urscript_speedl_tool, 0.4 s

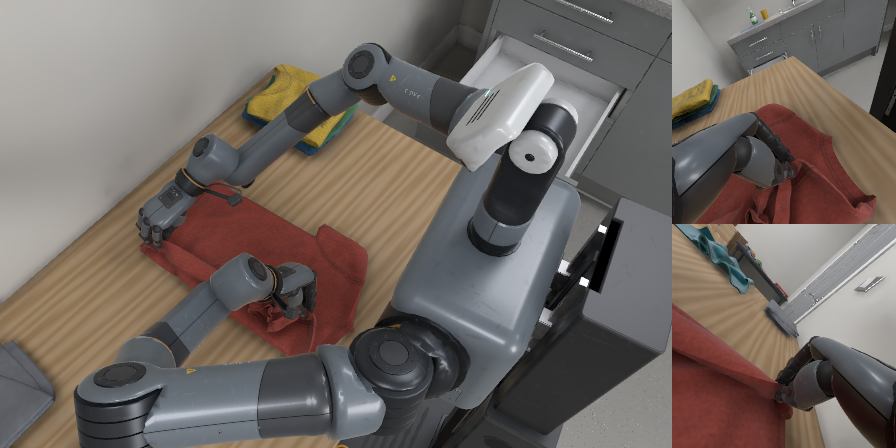R -323 1044 636, -34 93 -11, -64 -31 -70, 0, tips 14 39 124, 24 52 125, 6 52 127, -13 47 121. L -15 1029 482, 17 97 -20, -52 -8 -85, 0, tips 16 -38 124, 24 -52 125, 6 -49 124, -13 -47 121. Base. Camera 1864, 4 83 55, 100 -4 0

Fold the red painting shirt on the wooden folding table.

speedl(in_tool([0.003, -0.006, 0.012, -0.05, 0.02, -0.01]), a=5) # right
rq_move(255) # right
set_thumb([0.000, 0.000, 0.000]) # right
set_index([0.000, 0.000, 0.000]) # right
set_middle([0.000, 0.000, 0.000]) # right
set_ring([0.000, 0.000, 0.000]) # right
speedl(in_tool([-0.011, -0.011, 0.036, 0.00, 0.00, 0.00]), a=5) # left
rq_move(255) # left
set_thumb([0.000, 0.000, 0.000]) # left
set_index([0.000, 0.000, 0.000]) # left
set_middle([0.000, 0.000, 0.000]) # left
set_ring([0.000, 0.000, 0.000]) # left
set_base([0.000, 0.000, 0.000])
